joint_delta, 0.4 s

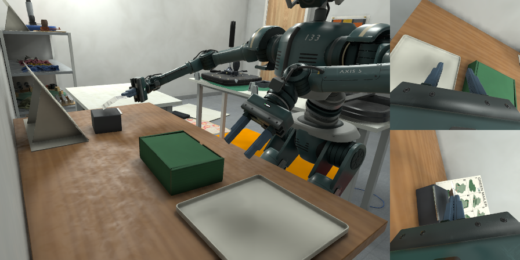R joints 55 68 -76 56 13 48 -20, 601 -475 139, 83 55 -11, 14 -1 99, 0. L joints 90 62 -100 127 37 -66 94, 508 234 165, 74 0 -68, 18 -96 20, 55. Torso joints 358. Base. Camera 859 676 399, -44 -83 -34, -89 46 3

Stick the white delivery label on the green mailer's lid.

R543550500570461468559499 L500499500500500500500500 B500500500
